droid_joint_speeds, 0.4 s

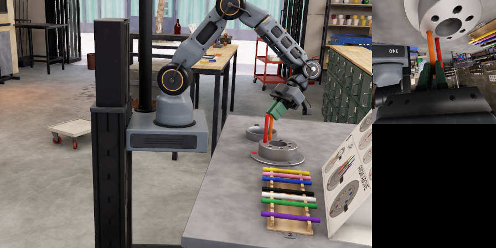R joints 11 29 105 -27 84 152, 385 -154 988, -62 -34 -71, 48 -88 0, 11. Torso joints 507. Base. Camera 60 -1481 1330, 3 96 -28, 100 -2 3

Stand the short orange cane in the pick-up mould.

[0.00, 0.00, 0.00, 0.00, 0.00, 0.00, 0.77, 0.000, 0.000, 0.000, 0.000]
